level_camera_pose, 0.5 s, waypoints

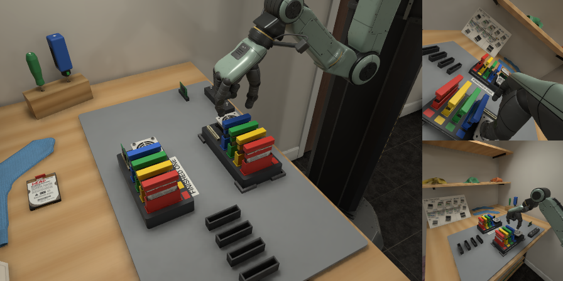R 61 496 710, -1 100 0, -89 -1 -46, 39, tips 19 16 148, 19 96 150, 8 53 90, -13 48 80. Base. Camera 649, 0 65 76, 100 0 0
R515624428499600500411499454039t500500500i500500500m500500500r500500500 B500500500

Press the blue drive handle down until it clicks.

R516621424499600501411499454039i500501501
